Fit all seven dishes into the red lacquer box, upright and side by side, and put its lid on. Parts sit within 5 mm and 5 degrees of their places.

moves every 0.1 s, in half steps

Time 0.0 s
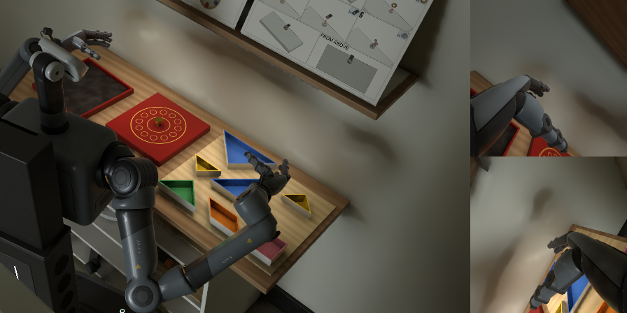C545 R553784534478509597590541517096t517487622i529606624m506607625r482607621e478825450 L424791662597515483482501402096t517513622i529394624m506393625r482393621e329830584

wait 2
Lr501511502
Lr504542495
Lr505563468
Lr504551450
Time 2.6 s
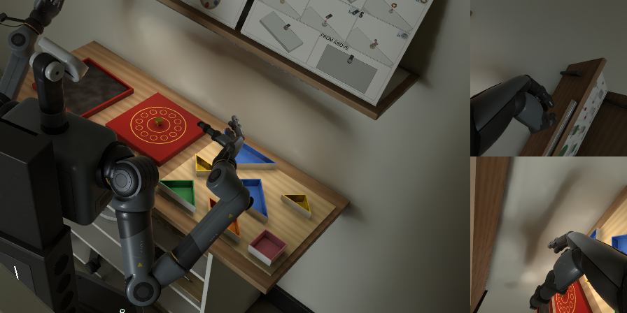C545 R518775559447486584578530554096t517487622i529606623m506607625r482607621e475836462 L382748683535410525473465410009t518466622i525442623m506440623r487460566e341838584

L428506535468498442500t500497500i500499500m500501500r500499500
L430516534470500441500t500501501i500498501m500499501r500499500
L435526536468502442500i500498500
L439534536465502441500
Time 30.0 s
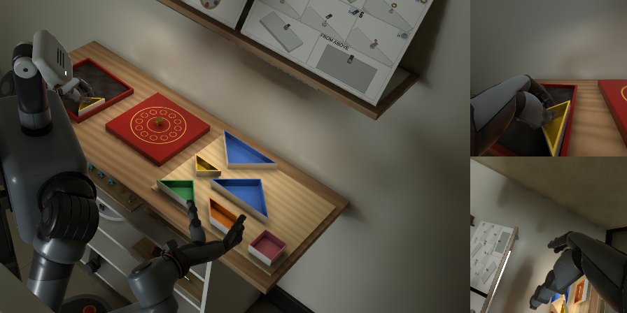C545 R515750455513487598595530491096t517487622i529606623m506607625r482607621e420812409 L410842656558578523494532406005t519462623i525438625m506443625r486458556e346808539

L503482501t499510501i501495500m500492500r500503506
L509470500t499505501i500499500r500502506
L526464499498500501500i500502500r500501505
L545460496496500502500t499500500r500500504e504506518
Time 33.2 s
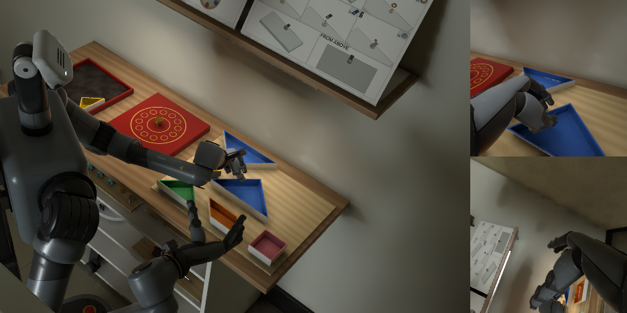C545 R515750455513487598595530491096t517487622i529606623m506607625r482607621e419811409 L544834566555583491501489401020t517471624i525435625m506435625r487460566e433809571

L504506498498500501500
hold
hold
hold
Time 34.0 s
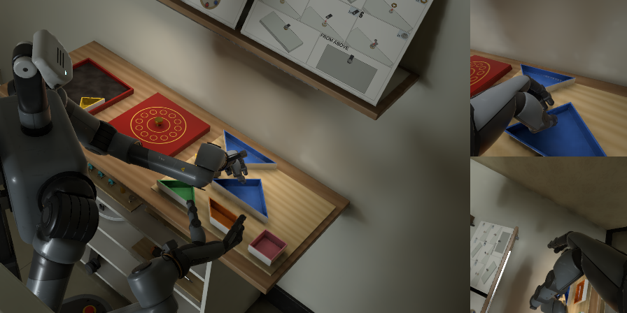C545 R515750455513486598595530491096t517487622i529606623m506607625r482607621e419811409 L545838567554583490501488401020t517471624i525435625m506435625r487460566e433810571

L503532510502502499500
L501530506
L499524503500500500500
L500514500
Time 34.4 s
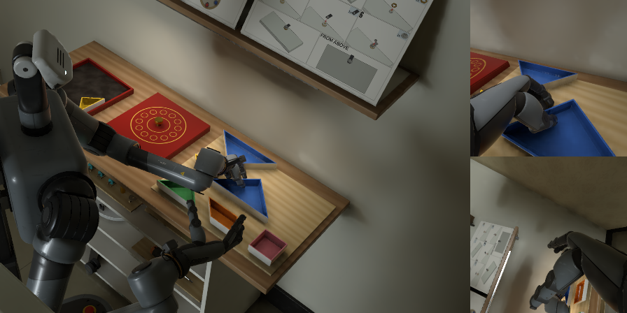C545 R515750455513487598595530491096t517487622i529606623m506607625r482607621e419811409 L545844569555583491501488401020t517471624i525435625m506435625r487460566e432810571

hold
L499506498r500500502
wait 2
Lt500495500i500505500m500506500
Lr500500501
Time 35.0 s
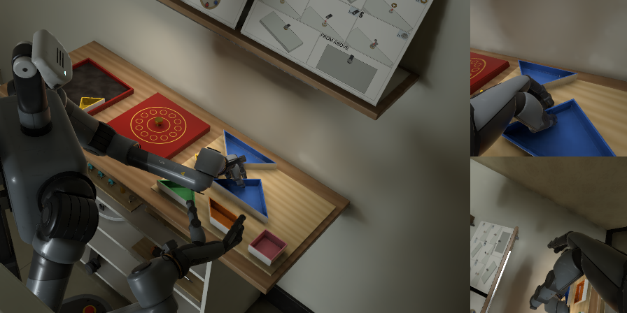C545 R514750455513486598595530491096t517487622i529606623m506607625r482607621e419811409 L545844569554584491501488401015t517469624i525438625m506438625r487460566e432810571

Lt500495500i500505500m500506500
Lt500495500i500505500m500506500
Lt500496500i500505500m500506500
Lt500495500i499505500m500506500
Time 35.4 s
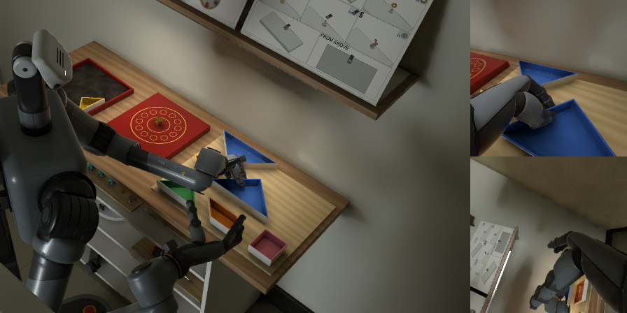C545 R515750455513486598595530491096t517487622i529606623m506607625r482607621e419811409 L545844569554584491501488401003t517463624i524443625m506444626r487460565e432810571

Lt500495500i499506500m500501499
Lt500495500i500501500
Lt502486494i499508496m500509495r500499500
Lt504472486i499515493m500517492r500499498
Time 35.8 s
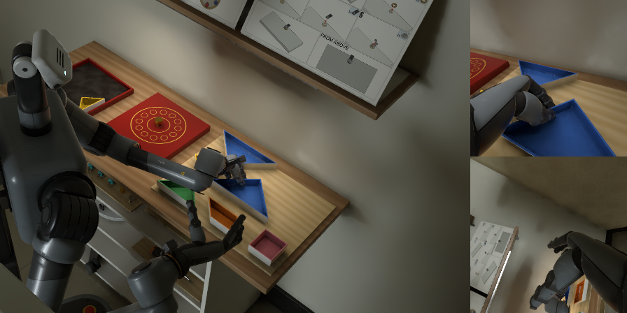C545 R515750455513486598595530491096t517487622i529606623m506607625r482607621e419811409 L545844569554583491501488401000t517461624i524445625m506445624r487460565e432810571

Lt506462477i498522489m500522488r500500497
Lr500500497
L499500498r500500497
L499494498r500500497
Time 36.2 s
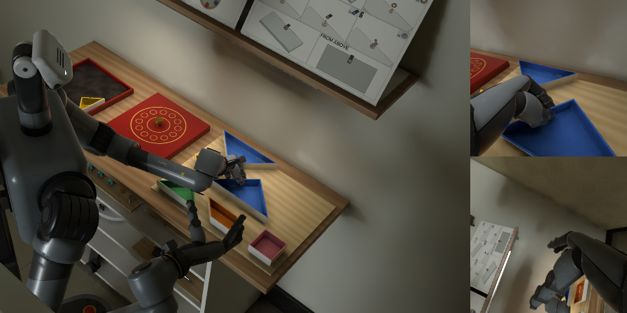C545 R515750455513486598595530491096t517487622i529606623m506607625r482607621e419811409 L545844569554583491501489401000t516460623i524446624m506447624r487459561e432810571

L501482497r500500497
L502466499
L494456505r500499498e502494514
L484448512
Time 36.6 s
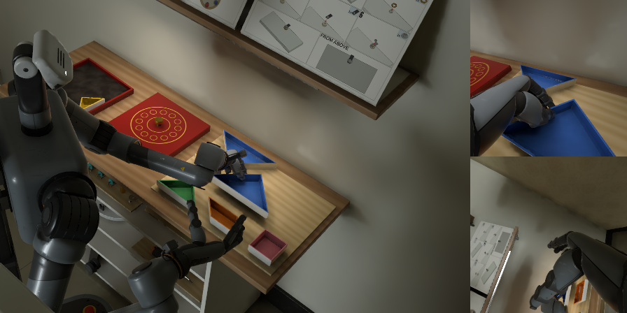C545 R515750455513486598595530491096t517487622i529606623m506607625r482607621e419812409 L544837569554583491501489401000t516460623i524446624m506446625r487459558e433810572

L467448523
L450454535r500499499
L430466549
L413474559e421514542
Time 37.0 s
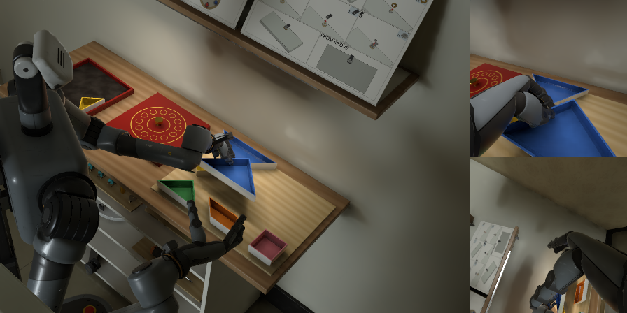C545 R515750455513486598595530492096t517487622i529606623m506607625r482607621e420812409 L532828578555583491501489401000t516460623i524446624m506446625r486458557e424812578

L402482569e405510548
L398486573e396506543
L398488573498502501500e392500534
L399488575e388492529
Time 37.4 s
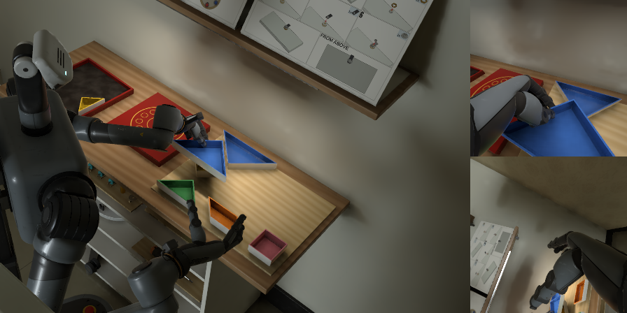C545 R515750455513486598595530492096t517487622i529606623m506607625r482607621e420812409 L510825593555583490499488401000t516460623i524447624m506446625r486458557e402813587

L400490579e388484525
L402492582e390478520
L406492585e392472512
L410494590e398466505
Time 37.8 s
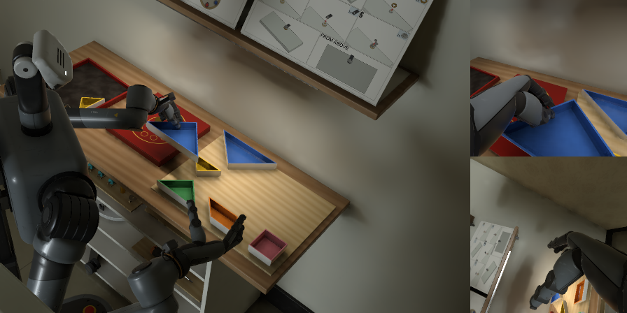C545 R515750455513486598595530492096t517487622i529606623m506607625r482607621e420812409 L488823611555583490499488401000t516460623i524447624m506446625r486458557e378808591

L413494591500500500500e406464498
L413496591e412464493
L410496590e418462486
L407498589t508462478m500520489
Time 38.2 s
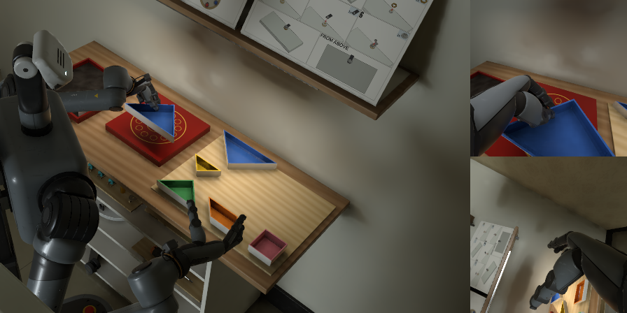C545 R515750455513486598595530492096t517487622i529606623m506607625r482607621e420812409 L469822631555583489499488401000t516460623i524447624m506446625r486458557e358800589

L404498582500500500500
L399500575
L393500569
L391502563e442460466
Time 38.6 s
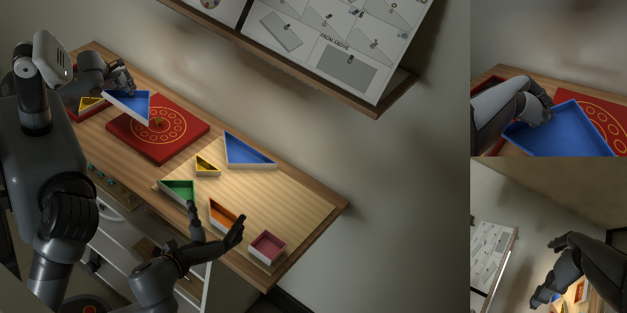C545 R515750455513486598595530491096t517487622i529606623m506607625r482607621e420812409 L447823647555583489499488401000t516460623i524447624m506447625r486458557e344793582

L386502559499500503500
L385502553
L384504549500500500500
L383506547
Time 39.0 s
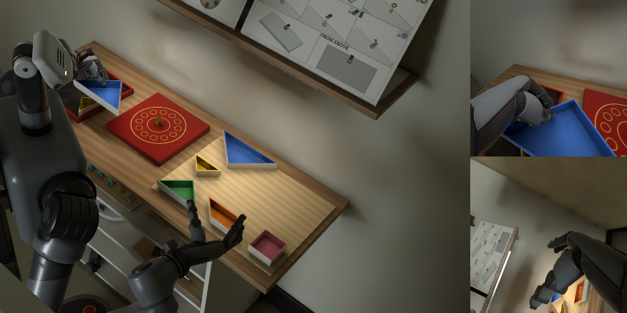C545 R515750455513486598595530491096t517487622i529606623m506607625r482607621e420812409 L421824658554583489498488401000t516460623i524446624m506447625r486458557e333784574

L384508549e479486470
L386510554498500501500e490498480
L395512555e505514491
L408516553e508514503
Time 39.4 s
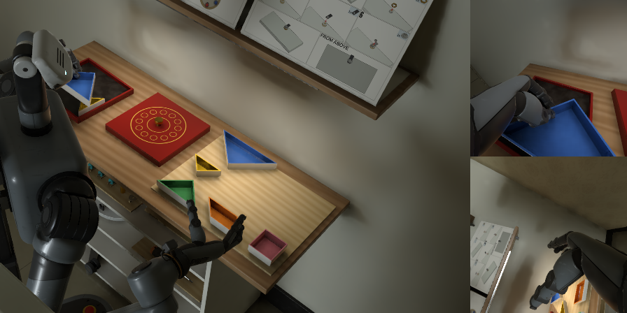C545 R515750455513487598595530491096t517487622i529606623m506607625r482607621e420812409 L398826670555583489498488401000t516460623i524447624m506447625r486458557e330783569

L429518545
L448516534
L468512522
L483510510
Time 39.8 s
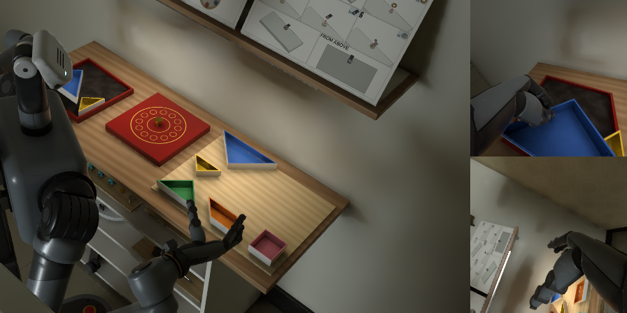C545 R515750455513487598595530491096t517487622i529606623m506607625r482607621e420812409 L387830676554583489498488401000t516460623i524446624m506447625r486458557e331784571

L495506503
hold
hold
L500498500500502500500
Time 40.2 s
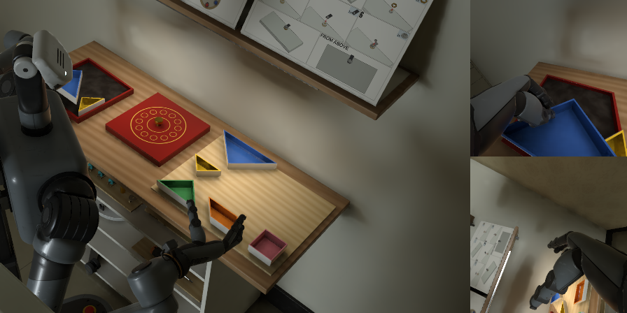C545 R515750455513487598595530491096t517487622i529606623m506607625r482607621e420812409 L387831677554583489498488401000t516460623i524447624m506447625r486458557e332784572

hold
hold
hold
L499502498
L499506498
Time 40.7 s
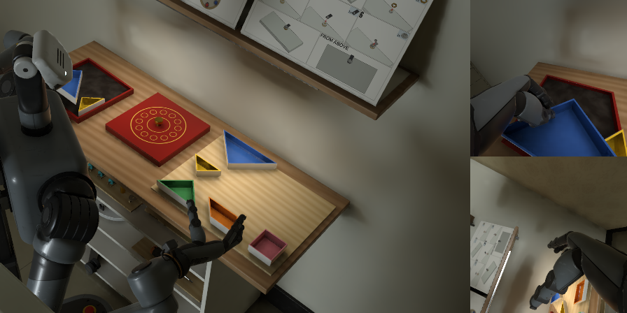C545 R515750455513487598595530491096t517487622i529606623m506607625r482607621e420812409 L387831677554583488497488401000t516460623i524447624m506447625r486458557e332784572

L499514498500498500500
L499520498502498499500
L499526498
L499528498502500499500
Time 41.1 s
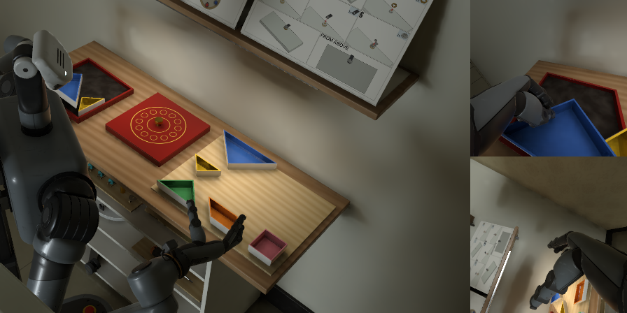C545 R515750455513487598595530491096t517487622i529606623m506607625r482607621e420812409 L387835676554583490498489401000t516460623i524447624m506447625r486458557e333786571

L499528498
L499526498
L502522499
L502518499
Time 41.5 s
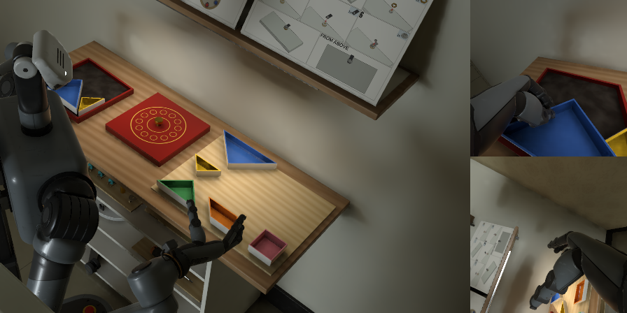C545 R515750455513487598595530491096t517487622i529606623m506607625r482607621e420812409 L387841676555583491498490401000t516460623i524447624m506447625r486458557e334789570

L499514498
L499512498
L502508499
L502504499
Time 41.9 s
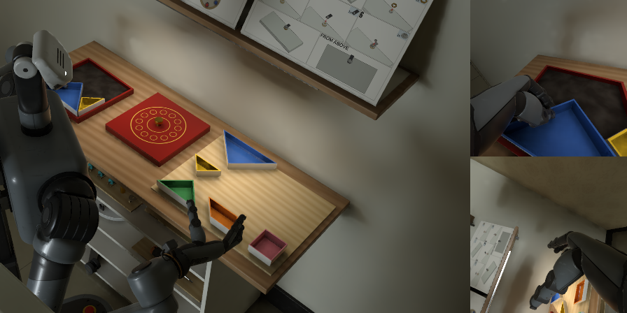C545 R515750455513487598595530491096t517487622i529606623m506607625r482607621e420812409 L387844676555583491498490400000t516460623i524447624m506447625r486458557e335790570

hold
hold
Lt504479491i499510496m500510495
Lt499500500i500501500m500501500
